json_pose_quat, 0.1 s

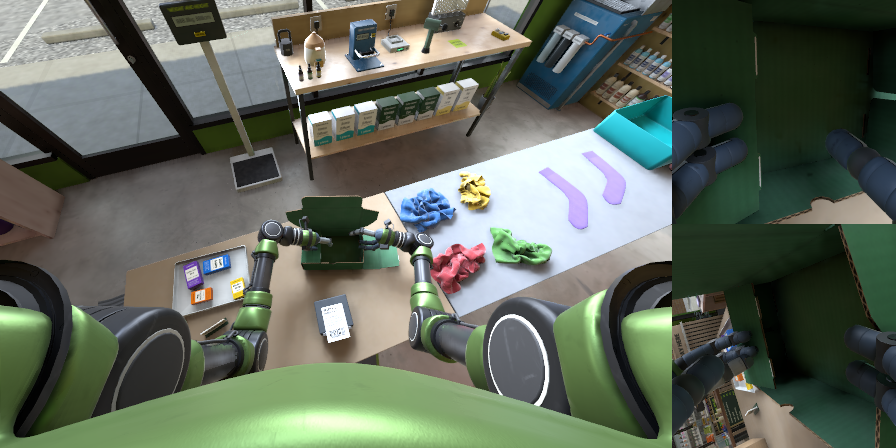R 497 -86 912, 20 84 -50, -10 -49 -86, 73, tips 0 -46 145, 12 44 147, -12 45 146. L 478 59 898, 20 -41 -89, -8 -91 40, 49, tips 0 34 146, 12 -33 147, -12 -30 146. Base. Head 0 60. Camera 94 0 1735, 50 0 -87, 0 -100 0
{"right": {"position": [0.497, -0.086, 0.912], "rotation": [0.494, -0.862, 0.094, -0.062], "gripper": 0.073, "thumb": [0.000, -0.046, 0.145], "index": [0.012, 0.044, 0.147], "middle": [-0.012, 0.045, 0.146]}, "left": {"position": [0.478, 0.059, 0.898], "rotation": [0.209, 0.972, -0.019, 0.109], "gripper": 0.049, "thumb": [0.000, 0.034, 0.146], "index": [0.012, -0.033, 0.147], "middle": [-0.012, -0.030, 0.146]}, "base": [0.000, 0.000, 0.000], "head": [0.002, 1.051]}

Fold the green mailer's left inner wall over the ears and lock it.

{"right": {"position": [0.495, -0.083, 0.901], "rotation": [0.505, -0.856, 0.097, -0.055], "gripper": 0.094, "index": [0.012, 0.073, 0.143], "middle": [-0.012, 0.058, 0.145]}, "left": {"position": [0.479, 0.061, 0.894], "rotation": [0.205, 0.973, -0.019, 0.108], "gripper": 0.050, "middle": [-0.012, -0.033, 0.146]}}
